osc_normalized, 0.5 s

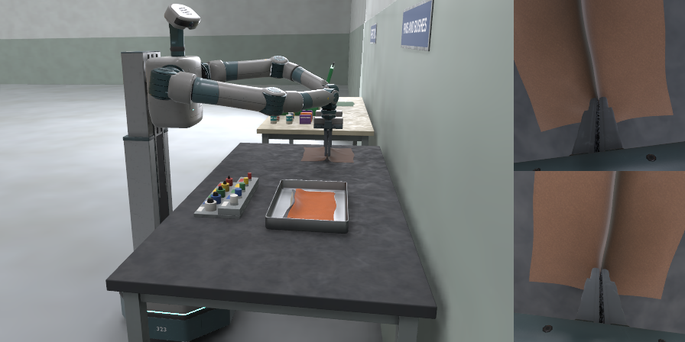R 708 109 32, 0 0 -100, 100 1 0, 2. L 707 308 32, 0 -1 -100, -100 -1 0, 2. Base. Camera 745 -1944 534, -17 95 -28, 99 17 -1

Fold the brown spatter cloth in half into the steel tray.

[0.000, -0.004, 0.533, 0.000, 0.000, 0.000, 0.99, 0.000, 0.000, 0.531, 0.009, 0.014, 0.001, 0.98, 0.000, 0.000, 0.000]
